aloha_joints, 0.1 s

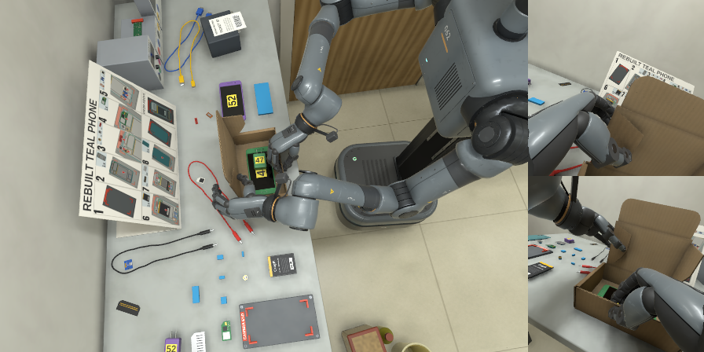R joints 62 29 -59 97 -147 61 -101, 543 158 904, 8 43 -90, 98 12 14, 0, tips 17 41 123, 24 55 124, 6 54 125, -13 53 121. L joints 23 12 9 105 32 -64 52, 692 228 985, 40 -77 -50, -89 -46 -2, 51, tips 17 -11 124, 26 -78 125, 6 -79 125, -15 -79 121. Torso joints 604. Base. Camera 584 503 1792, 2 -34 -94, -100 6 -4
[0.394, 0.204, 0.154, 1.824, 0.565, -1.109, 0.901, 0.53, 0.017, -0.011, 0.124, 0.026, -0.078, 0.125, 0.006, -0.079, 0.125, -0.015, -0.079, 0.121, 1.074, 0.503, -1.025, 1.690, -2.565, 1.060, -1.760, 0.00, 0.017, 0.041, 0.123, 0.024, 0.055, 0.124, 0.006, 0.054, 0.125, -0.013, 0.053, 0.121, 0.604, 0.000, 0.000, 0.000]

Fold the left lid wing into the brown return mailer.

[0.367, 0.207, 0.164, 1.862, 0.574, -1.122, 0.901, 0.50, 0.018, -0.014, 0.124, 0.027, -0.078, 0.125, 0.006, -0.079, 0.125, -0.016, -0.080, 0.121, 1.071, 0.499, -1.030, 1.683, -2.567, 1.058, -1.758, 0.00, 0.021, 0.068, 0.110, 0.023, 0.040, 0.118, 0.006, 0.043, 0.119, -0.013, 0.050, 0.119, 0.604, 0.000, 0.000, 0.000]
